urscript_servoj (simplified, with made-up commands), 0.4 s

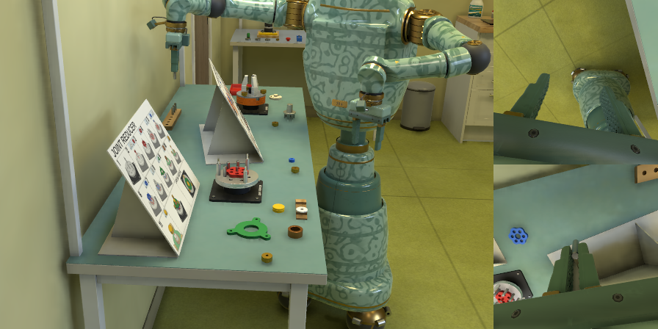R joints 105 55 -93 74 -130 119 -143, 539 -428 1109, 2 -6 -100, -86 -51 2, 9. L joints 87 48 -92 103 113 -99 76, 467 236 965, 0 0 -100, -17 -99 0, 66. Torso joints 368. Base. Camera 2001 823 1538, -78 -51 -37, -55 83 2
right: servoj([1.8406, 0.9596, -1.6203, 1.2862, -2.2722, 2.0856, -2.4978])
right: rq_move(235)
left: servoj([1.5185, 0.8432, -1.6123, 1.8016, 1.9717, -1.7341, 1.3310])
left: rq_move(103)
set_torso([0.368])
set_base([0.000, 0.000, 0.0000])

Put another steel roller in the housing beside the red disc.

right: servoj([1.8403, 0.9571, -1.6207, 1.2829, -2.2722, 2.0855, -2.4986])
right: rq_move(255)
left: servoj([1.5177, 0.8424, -1.6120, 1.7987, 1.9719, -1.7337, 1.3287])
set_base([0.047, 0.029, -0.0003])
